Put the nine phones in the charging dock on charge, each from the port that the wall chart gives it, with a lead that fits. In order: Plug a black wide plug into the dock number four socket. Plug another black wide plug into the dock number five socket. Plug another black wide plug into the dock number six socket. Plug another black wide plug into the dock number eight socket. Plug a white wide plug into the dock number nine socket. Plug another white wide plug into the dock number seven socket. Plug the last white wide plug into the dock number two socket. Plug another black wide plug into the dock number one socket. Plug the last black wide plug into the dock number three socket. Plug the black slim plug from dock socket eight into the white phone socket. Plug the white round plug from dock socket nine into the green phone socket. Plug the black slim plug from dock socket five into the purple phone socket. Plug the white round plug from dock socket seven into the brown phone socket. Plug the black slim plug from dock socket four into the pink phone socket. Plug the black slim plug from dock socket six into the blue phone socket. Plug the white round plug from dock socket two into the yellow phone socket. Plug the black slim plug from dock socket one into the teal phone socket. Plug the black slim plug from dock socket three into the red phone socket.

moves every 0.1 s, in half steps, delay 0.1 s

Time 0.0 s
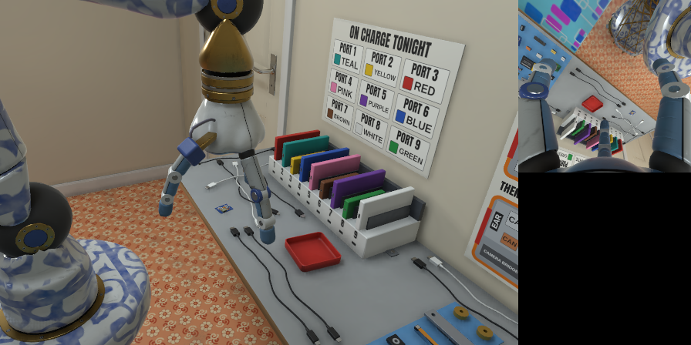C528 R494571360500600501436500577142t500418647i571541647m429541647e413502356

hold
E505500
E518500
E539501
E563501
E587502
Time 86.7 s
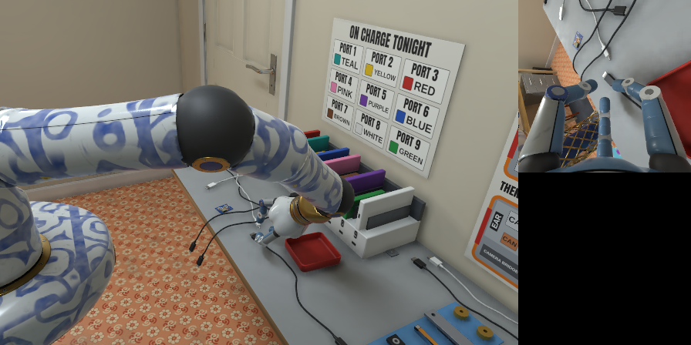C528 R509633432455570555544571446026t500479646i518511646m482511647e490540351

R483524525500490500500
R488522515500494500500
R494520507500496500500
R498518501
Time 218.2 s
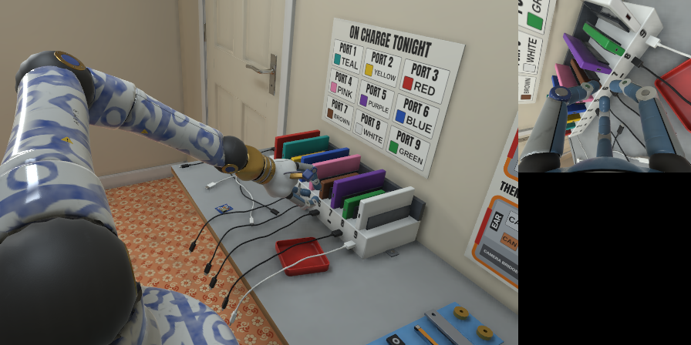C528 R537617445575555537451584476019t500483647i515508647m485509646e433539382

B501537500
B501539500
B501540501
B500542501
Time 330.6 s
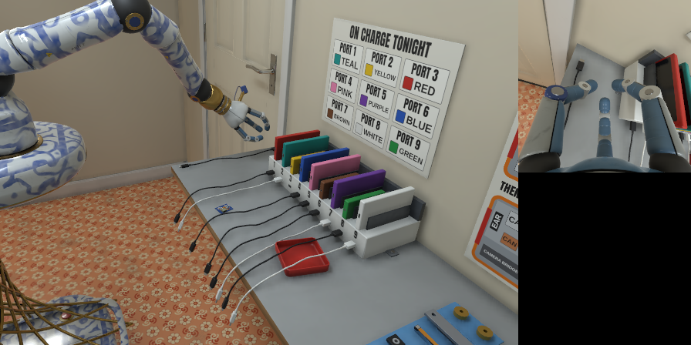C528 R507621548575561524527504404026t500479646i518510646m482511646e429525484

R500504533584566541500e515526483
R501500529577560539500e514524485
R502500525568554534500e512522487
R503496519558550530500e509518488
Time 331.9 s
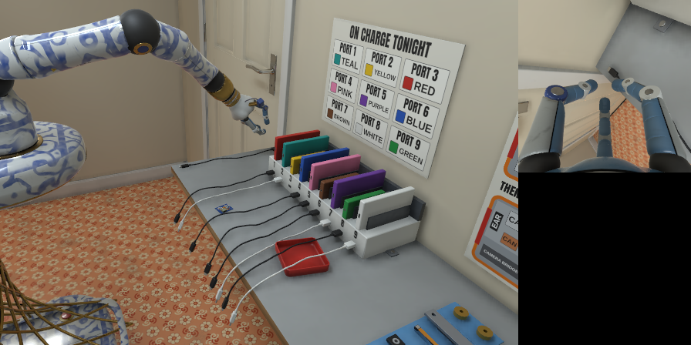C528 R508621559563571532437571467026t500479646i518510646m482511646e435535478

R500504500
R502520501502500501500
R506536502
R511544505
R514538508
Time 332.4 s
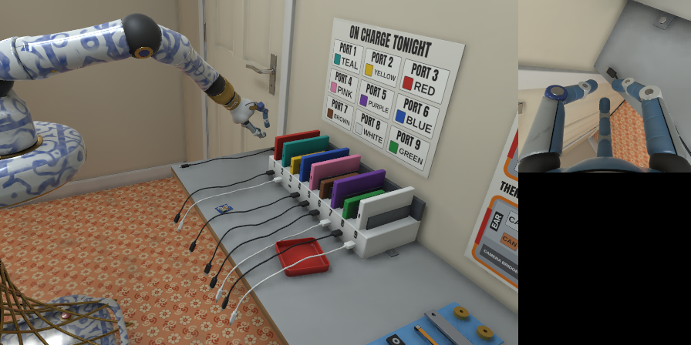C528 R508625559563571533437571468026t500479646i518510646m482511646e435538478

R511522507
R504506501
hold
hold
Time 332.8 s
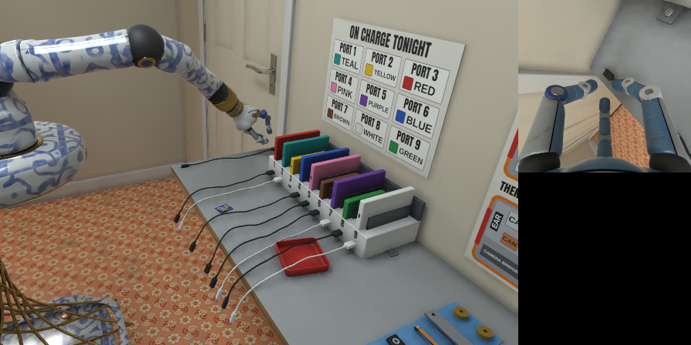C528 R510630561563571533437571468026t500479646i518510646m482511646e436543481

R500500500
hold
hold
R507506504
R516512508
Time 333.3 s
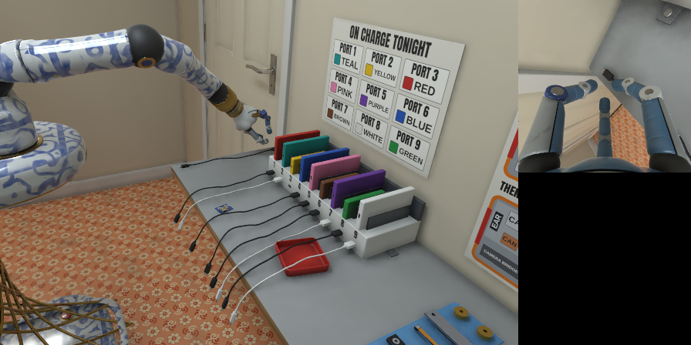C528 R510630560563571533437571468026t500479646i518510646m482511646e436543480

R527520513
R535524517
R535526515
R529524514500500500500
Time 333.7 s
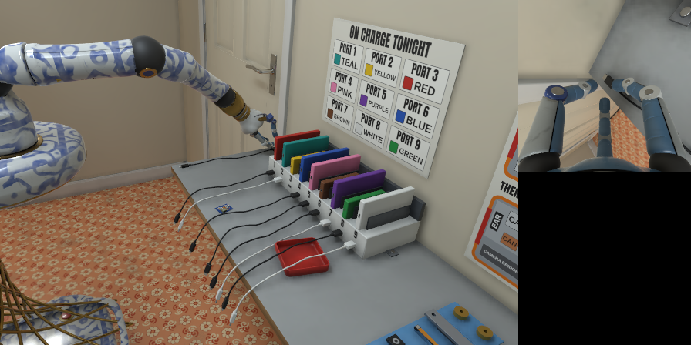C528 R516635563562571533436570468026t500479646i518510646m482511646e435550485

R518522509
R509520506
R504518501
R502516501
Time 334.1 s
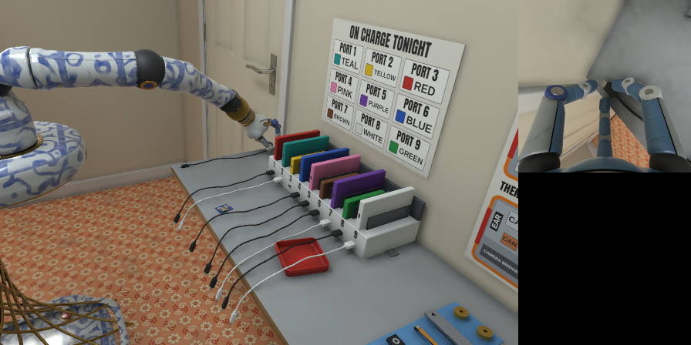C528 R520640565562571533436570468026t500479646i518510646m482511646e434558489

R500510500
R500504500t500500501
Rm500501501
Ri500502501
Rt500503500i498501501m501501501
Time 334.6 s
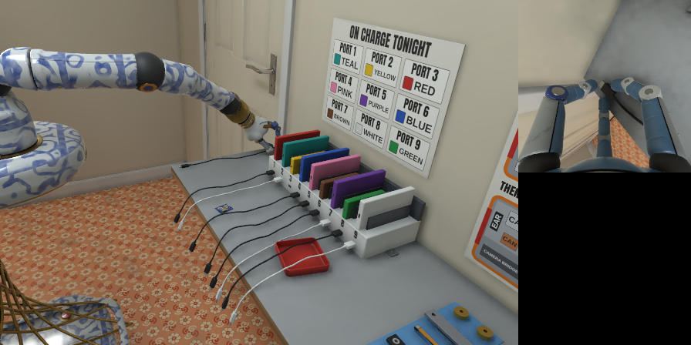C528 R520641565562571533437570468025t500479647i518509646m482509646e434560490

Rt500506500i496499501m504499501
hold
Rt500506500i495499500m504499500
Rt500506500i499501500m501501500
Rt500506500
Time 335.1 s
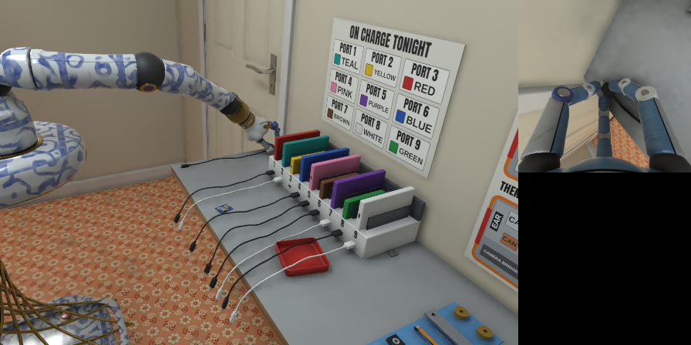C528 R520641565562571533437570468016t500485647i515507647m485507647e433560490

Rt500506500
Rt500506500
Rt500502499i497500499m503500499
Rt500503497i493497497m507497497
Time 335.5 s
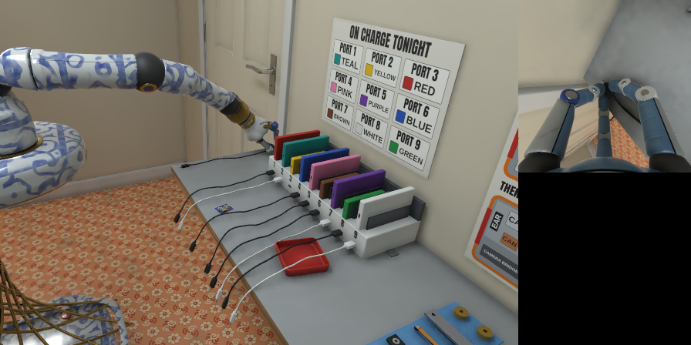C528 R520641565562571533437570468011t500493647i515507647m485507647e433560490

Rt500504496i490496495m510496495
hold
hold
hold
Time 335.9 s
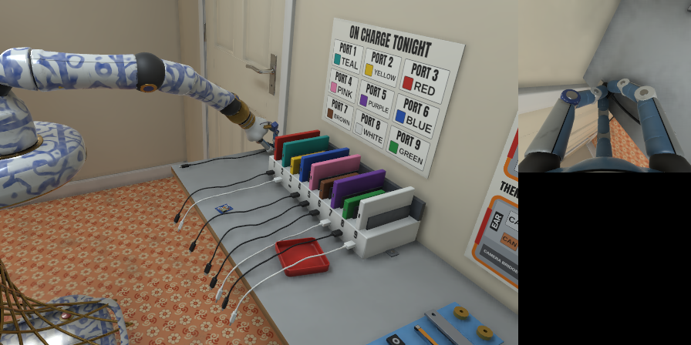C528 R520642565562571533436570468006t500497644i514505646m486505646e433561490

hold
R500500500t500501500
hold
R500502500
R500502500
R500502500
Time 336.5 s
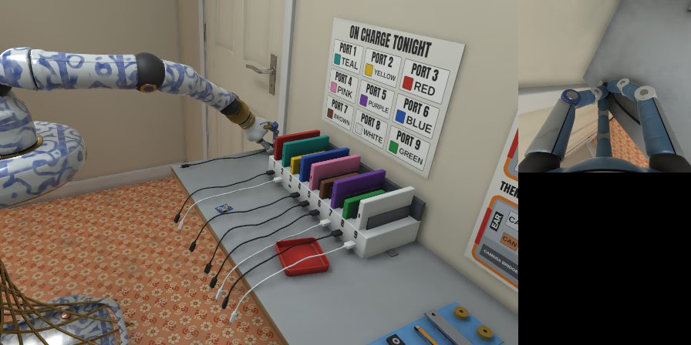C528 R520642565562571533436570468005t500497644i514505646m486505646e433561490

R500504500
hold
R500504500
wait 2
R500498500
R500492500
R500482500
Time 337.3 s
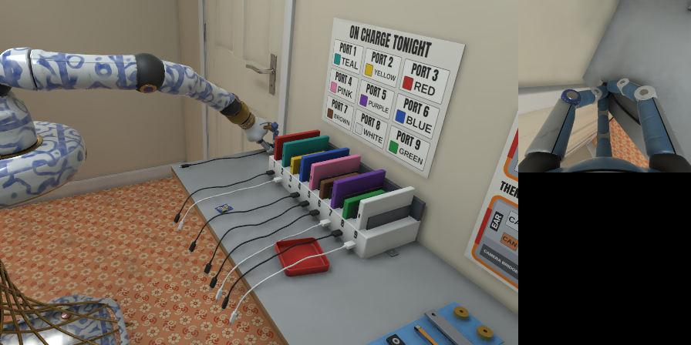C528 R520642565562571533437570468005t500497644i514505645m486505645e433561490

R500474500
R500470500
R500470500i490499496
R501466498m510499496
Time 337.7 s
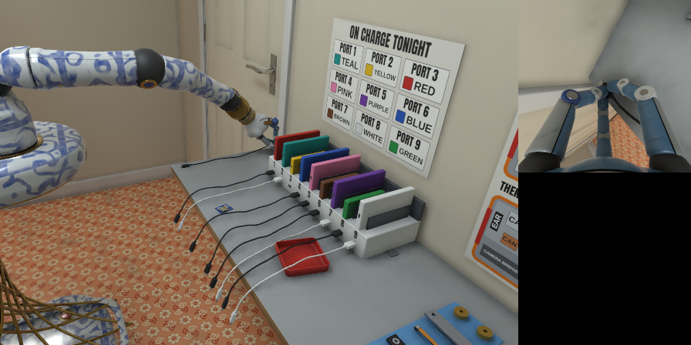C528 R520638565562571533436570468005t500497644i514505645m486505645e434557489

R501468498
R500480500
hold
hold
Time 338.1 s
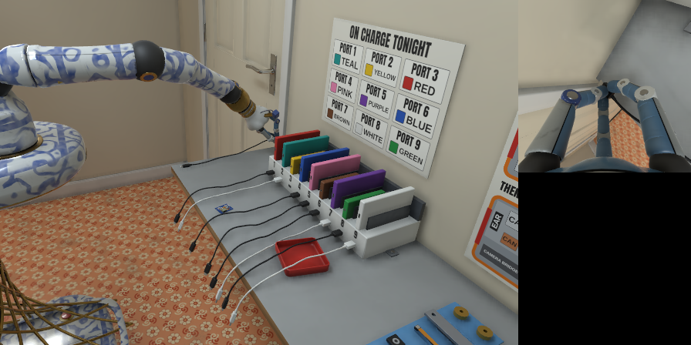C528 R520632565562571533437570468005t500497644i514505646m486505646e434553488

hold
hold
R493486496500498500500
R485470494500494500500
R479458492500494500500
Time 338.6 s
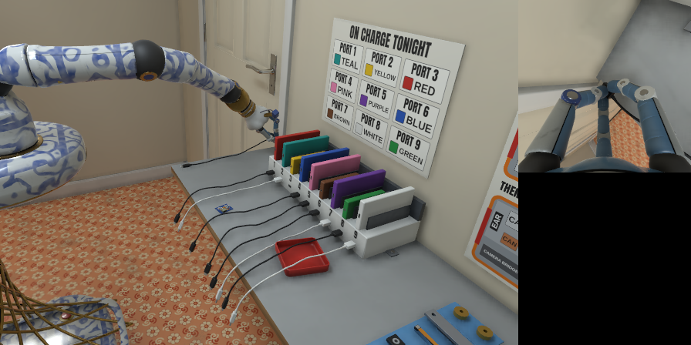C528 R519631565562571533437570468005t500497644i514505646m486505646e435552487

R475454491499494502500
R471446490499492502500
R468438487500490500500
R460426487502488501500
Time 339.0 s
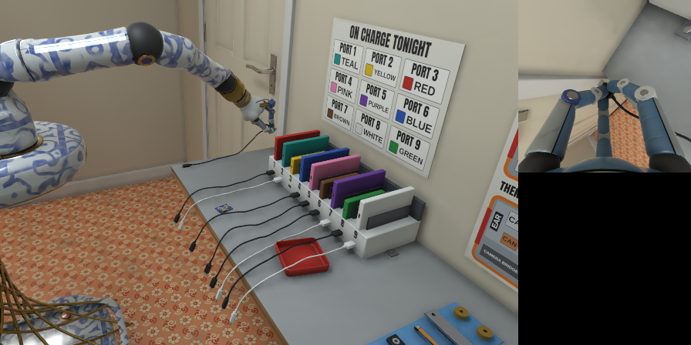C528 R514621563560571536438570464005t500497644i514505646m486505646e435540481

R454416486501486502500
R449410482499486502500
R443408481499484502500
R440410478499482502500
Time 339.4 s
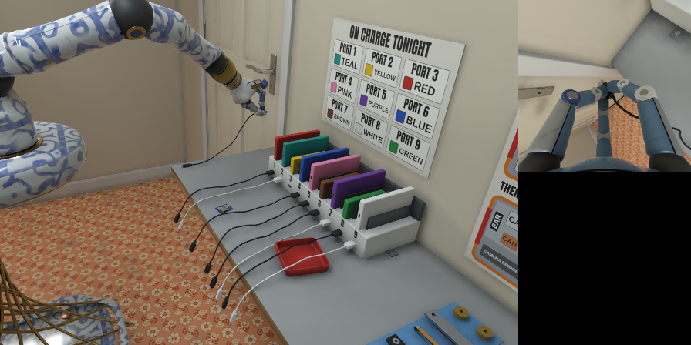C528 R505604560557571542442571459005t500497644i514505646m486505646e432524472

R438410477499482502500
R436412477499482502500
R434414476499480502500e461444436
R432416474499478502500e463454430
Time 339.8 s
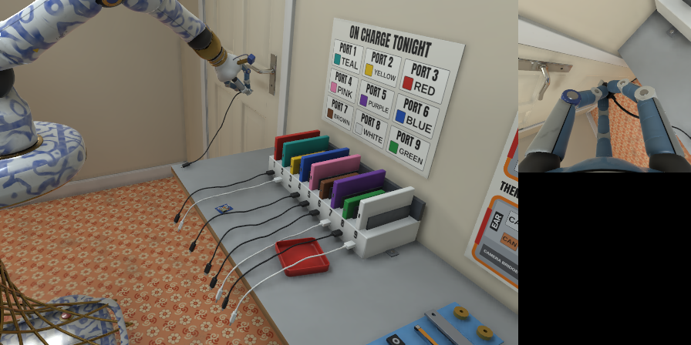C528 R492585556551571548448571452005t500497644i514505646m486505646e424507460

R431418472499478502500e461462428
R429424465500476500500e464474418
R431430455500476500500m510499496e469490407
R441442443501476502500
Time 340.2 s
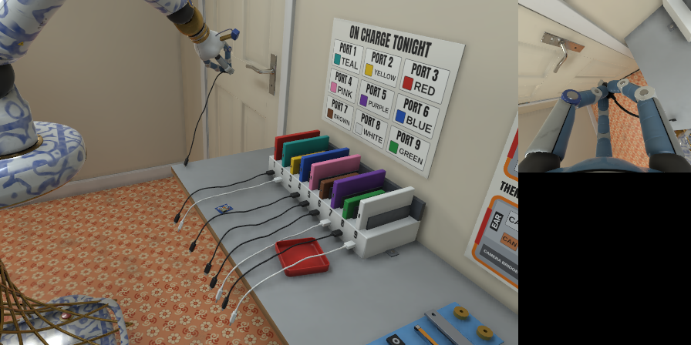C528 R477568549544571555456571444005t500497644i514505646m486505646e415498446

R449454435501474502500
R457460429499474502500i490499496
R461464421499474502500
R463472414501474502500
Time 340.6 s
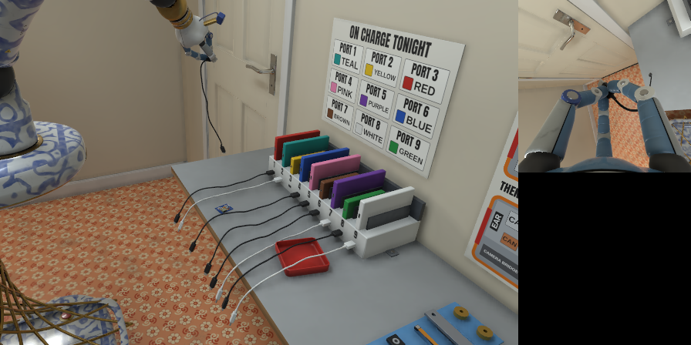C528 R465558536534571562466570438005t500498644i514505646m486506646e410501424

R469480405501474502500
R477488397499474502500
R481496392499474502500
R484500388501474502500
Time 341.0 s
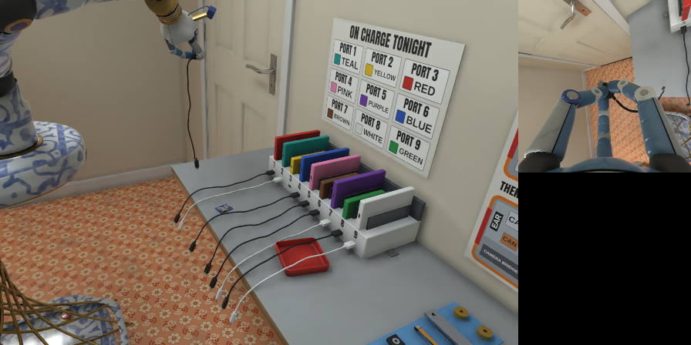C528 R458554516522571567478570433005t500498644i514506646m486506646e406515403

R486502389502474501500
R488508389500476500500
R488518396499482502500
R490534411
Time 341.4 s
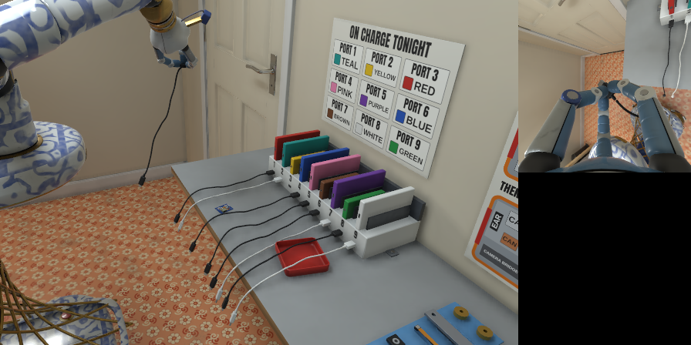C528 R454554493510570570490571430005t500498644i514506646m486506646e399532389

R493544432499498502500
R498530462
R500510485
R501502498
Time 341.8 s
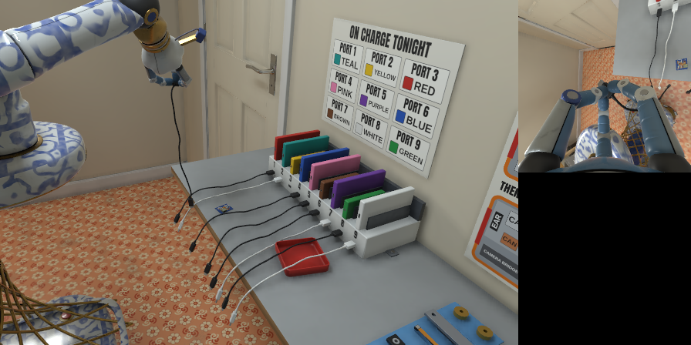C528 R453561479508570571492571430005t500498644i514506646m486506646e392542382

hold
hold
hold
hold
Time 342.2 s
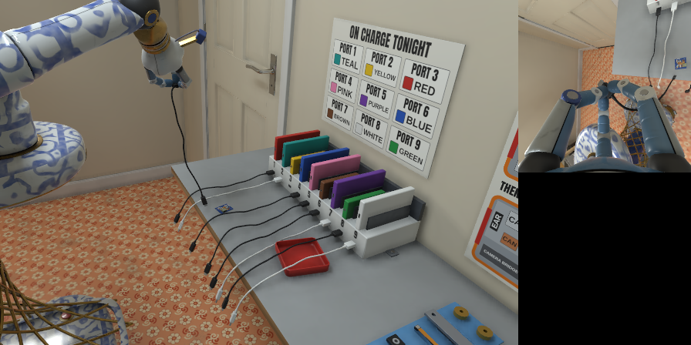C528 R453561479507570571492571430005t500498644i514506646m486506646e392542382

R502524478500504500500
R504550460500510500500
R513560458500516500500
R526560472498522499500
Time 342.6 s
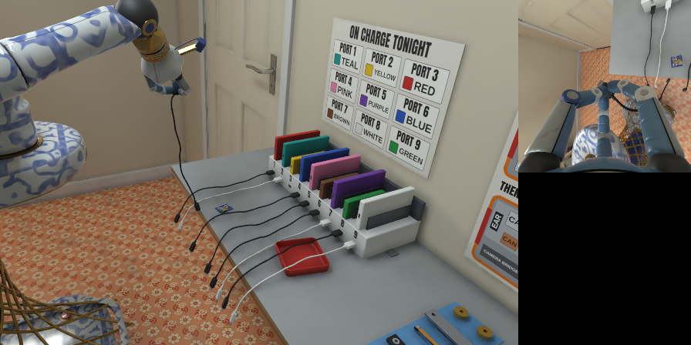C528 R453565476509570570491571430005t500498644i514506646m486506646e388545380

R538564489498528499500
R547566502500534500500
R555564510500538500500
R564558517498540499500
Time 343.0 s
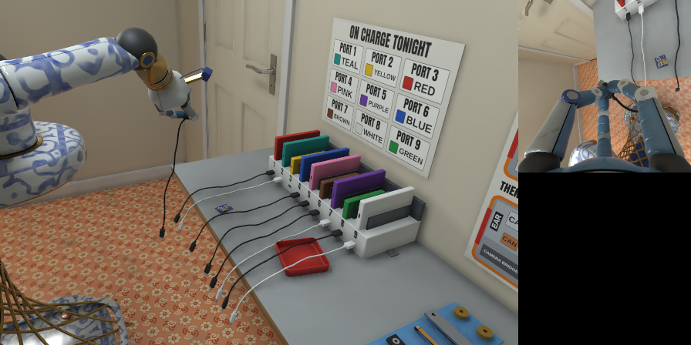C528 R462580471523570567476571434005t500498644i514506646m486506646e385548378

R574548519498538499500
R585540524499538498500e557462534
R592534528499536498500
R595530533501532498500
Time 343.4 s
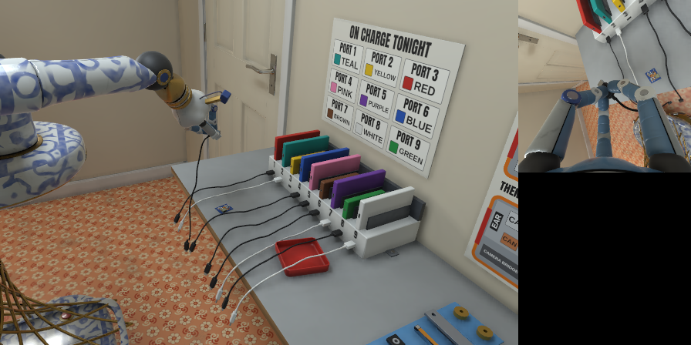C528 R477591475539571558459570442005t500498644i514506646m486506646e394542383

R597528534499530498500
R599528534499530498500e578488564
R600528535499528498500e576504565
R600528537501526498500e576516572
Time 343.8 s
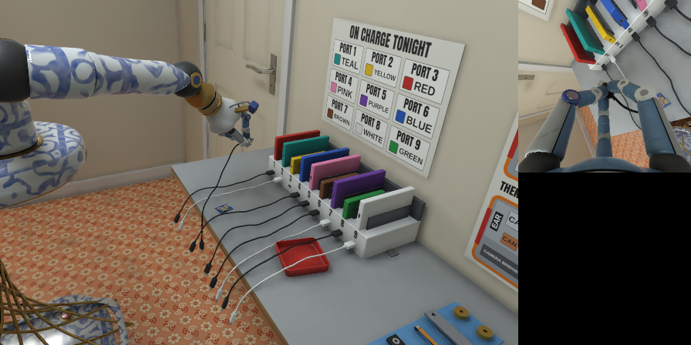C528 R498598482551571548447570452005t500498644i514506646m486506646e410538395

R594526535501524498500e568518572
R586526533499520498500e560524570
R573528528499516498500
R560528524499514498500
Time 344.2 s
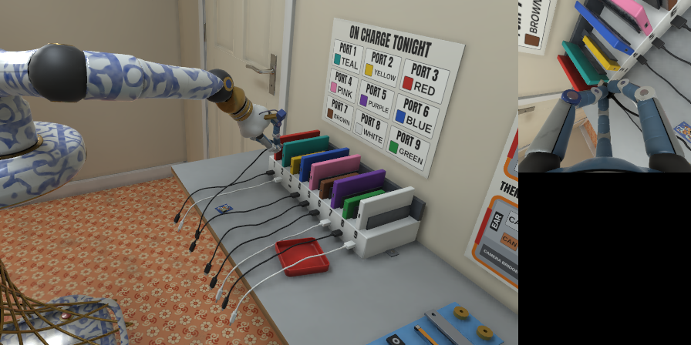C528 R518605489558571540440570461005t500498644i514506646m486506646e424542410

R551522520499512498500
R545514518501510498500
R535512515501508498500
R526512511
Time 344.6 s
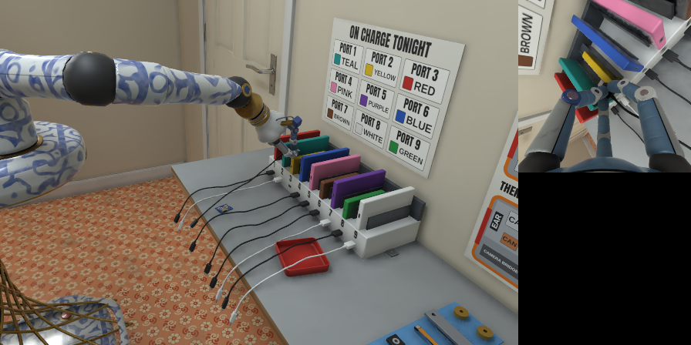C528 R529610493561571535437570466005t500498644i514506646m486506646e431547420

R515510506498504499500
R508508502
R502506501
R500506500
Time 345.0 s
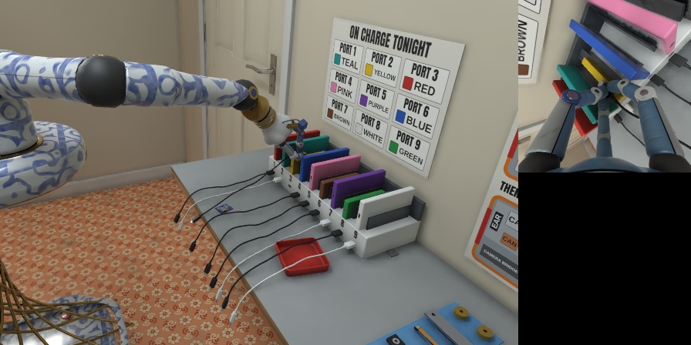C528 R533612495562571533436570467005t500498644i514506646m486506646e433549424

R499506502
R499506502
R500504500
Rm511499496
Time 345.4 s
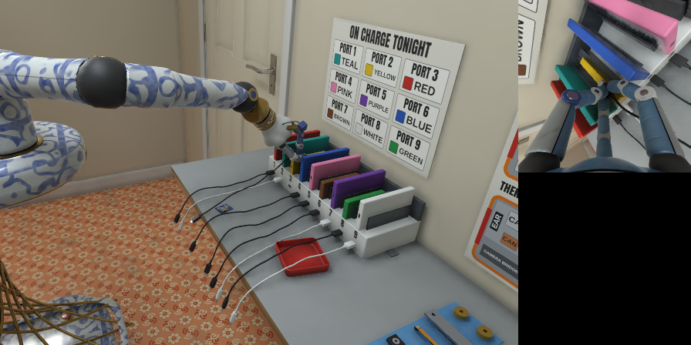C528 R533613495562571533437570468005t500498644i514506646m486505646e433549424

hold
Rm510500496
R500504500502500501500i492499497m507499497
Ri497500499m503500499
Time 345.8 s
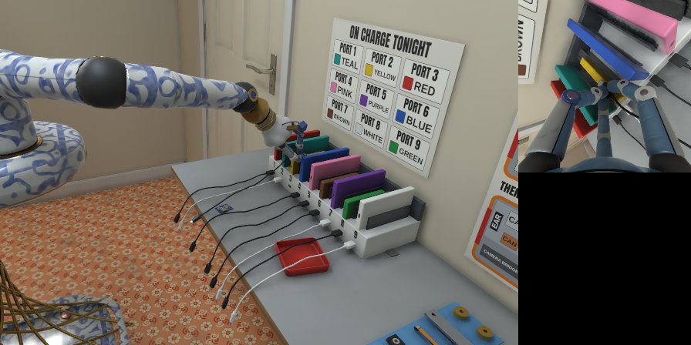C528 R533613495562571533437570468005t500497644i514505646m487505646e433549424

Rt500499500i500501500m499500500
Rt500499500i501501500m499501500
Rt500498500i502502500m499502500
Rt500497500i502502500m498502500
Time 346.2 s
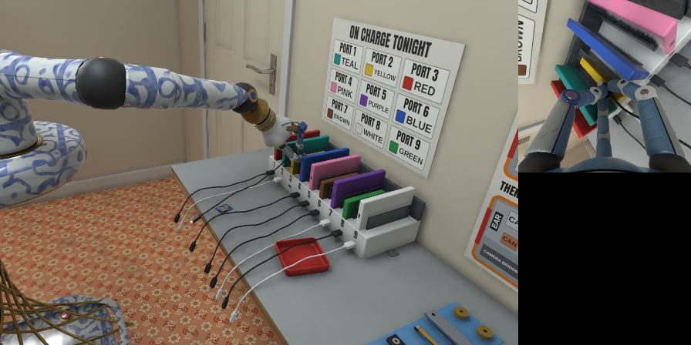C528 R533614495562571533437571468007t500497644i515505646m485505646e433550424

Rt500491501i505504500m495504500
Rt500485502i506505500m496504500
Rt500485502i506506501
Rt500493502i506506502m498503501
